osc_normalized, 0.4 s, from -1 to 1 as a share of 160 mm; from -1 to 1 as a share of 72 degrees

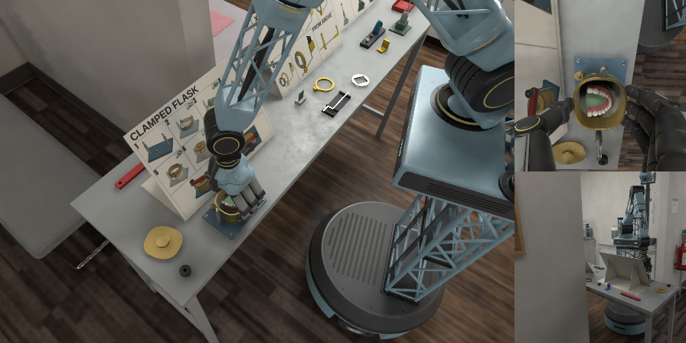R 542 311 70, -2 0 -100, -95 30 2, 86, tips 0 -56 176, 30 49 178, 0 53 178, -30 49 178. Base. Camera 303 749 924, 20 -53 -83, -93 -36 0

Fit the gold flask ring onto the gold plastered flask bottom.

[0.001, 0.000, -0.009, 0.000, 0.000, 0.000, -0.17, 0.000, -0.137, 0.015, 0.000, 0.082, 0.007, 0.000, 0.114, 0.012, 0.000, 0.066, 0.006, 0.000, 0.000, 0.000]
